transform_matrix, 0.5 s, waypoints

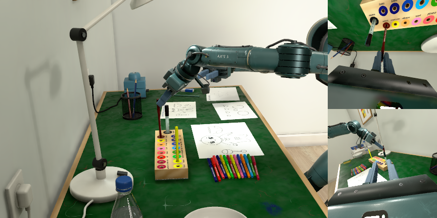R 539 -164 178, 54 84 0, 84 -54 -1, 26. L 695 95 163, 59 -23 -78, 38 92 1, 8. Base. Camera 624 1404 594, 5 -94 -33, -100 -3 -4
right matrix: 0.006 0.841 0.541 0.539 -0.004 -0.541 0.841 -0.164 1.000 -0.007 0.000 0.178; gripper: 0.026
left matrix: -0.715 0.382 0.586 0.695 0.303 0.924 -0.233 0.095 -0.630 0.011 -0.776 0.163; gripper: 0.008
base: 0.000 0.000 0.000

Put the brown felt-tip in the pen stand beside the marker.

right matrix: 0.007 0.841 0.541 0.539 -0.002 -0.541 0.841 -0.164 1.000 -0.007 -0.002 0.178
left matrix: -0.714 0.381 0.587 0.692 0.302 0.924 -0.233 0.096 -0.632 0.011 -0.775 0.139; gripper: 0.000
